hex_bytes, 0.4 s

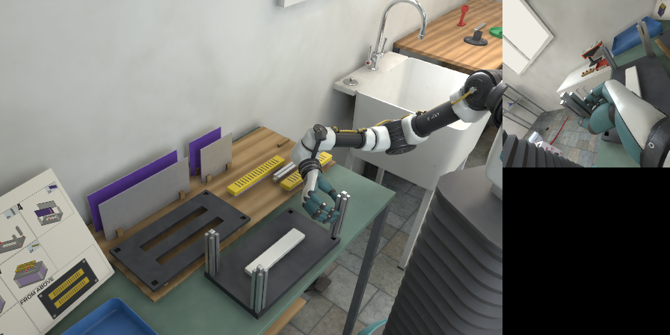R 254 763 851, 70 26 -66, -68 -3 -73, 19, tips 15 30 124, 21 63 126, 4 64 125, -12 64 121, -28 59 109. Base. Camera 1742, 2 60 80, 100 -4 0

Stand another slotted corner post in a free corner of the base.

7CA80380D800800800F45800800800800800800800800800800800800800800800800800800
